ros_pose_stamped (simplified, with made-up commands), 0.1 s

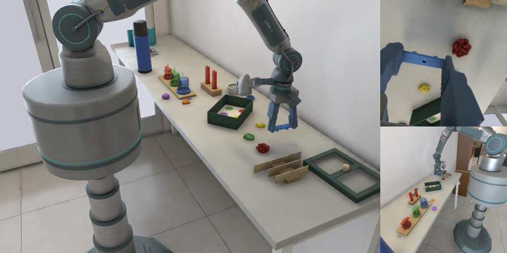R 610 -160 71, -11 0 -99, -99 7 11, 69. Base. Camera 35 -1042 685, 25 82 -51, 95 -32 -4
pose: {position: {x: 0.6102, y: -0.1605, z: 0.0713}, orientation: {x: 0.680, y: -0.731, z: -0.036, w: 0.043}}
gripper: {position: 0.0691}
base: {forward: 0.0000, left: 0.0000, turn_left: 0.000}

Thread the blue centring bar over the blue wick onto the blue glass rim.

pose: {position: {x: 0.5949, y: -0.1096, z: 0.0810}, orientation: {x: 0.638, y: -0.768, z: -0.045, w: 0.037}}
gripper: {position: 0.0633}
base: {forward: 0.0000, left: -0.0001, turn_left: 0.000}
